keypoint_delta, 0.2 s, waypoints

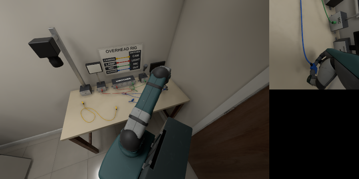R 341 727 684, 57 81 -17, -44 47 77, 7, tips 18 31 106, 18 62 108, 6 45 63. Base. Head -59 47. Camera 1629, 0 73 69, 100 0 0

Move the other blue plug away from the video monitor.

R509499472512493516512491496t499504497i502491495m500500500 B500500500
